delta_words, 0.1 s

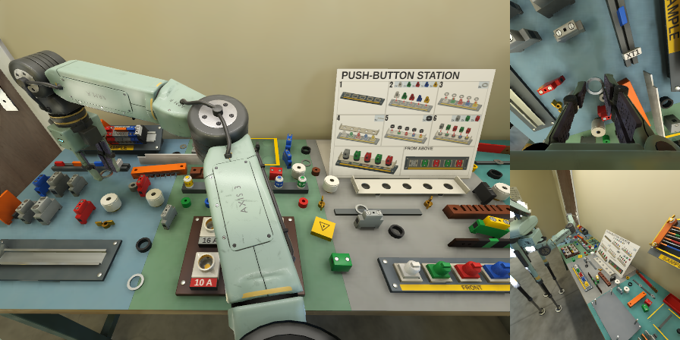R -399 407 432, 0 100 -1, 41 1 91, 30. Base. Camera 483, 0 69 73, 100 0 0

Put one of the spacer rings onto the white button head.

R right 30 up 37 near 7 tipaway 0 close 9 B500500500
